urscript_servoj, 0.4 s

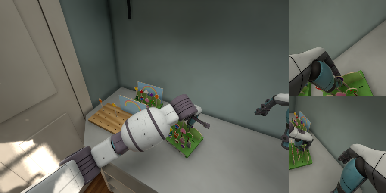R joints 16 90 9 133 67 -67 48, 546 -391 323, 0 0 -100, 100 0 0, 119, tips 21 -14 152, 30 130 154, 6 130 155. L joints 63 11 -55 102 20 -79 33, 695 -174 130, 10 -5 -99, -87 49 -11, 0, tips 21 -47 153, 25 -69 155, 9 -54 79. Torso joints 502. Base. Head 7 37. Camera 187 11 685, 79 10 -61, 13 -99 0
servoj([0.2707, 1.5747, 0.1656, 2.3292, 1.1677, -1.1746, 0.8425]) # right
rq_move(0) # right
set_thumb([0.021, -0.014, 0.152]) # right
set_index([0.030, 0.130, 0.154]) # right
set_middle([0.006, 0.130, 0.155]) # right
servoj([1.0990, 0.1974, -0.9614, 1.7818, 0.3553, -1.3727, 0.5741]) # left
rq_move(255) # left
set_thumb([0.021, -0.047, 0.153]) # left
set_index([0.025, -0.069, 0.155]) # left
set_middle([0.009, -0.054, 0.079]) # left
set_torso([0.502])
set_base([0.000, 0.000, 0.0000])
set_head([0.1274, 0.6521])

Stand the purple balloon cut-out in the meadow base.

servoj([0.2702, 1.5758, 0.1651, 2.3289, 1.1677, -1.1734, 0.8429]) # right
rq_move(249) # left
set_thumb([0.022, -0.041, 0.153]) # left
set_index([0.024, -0.075, 0.155]) # left
set_middle([0.009, -0.054, 0.087]) # left
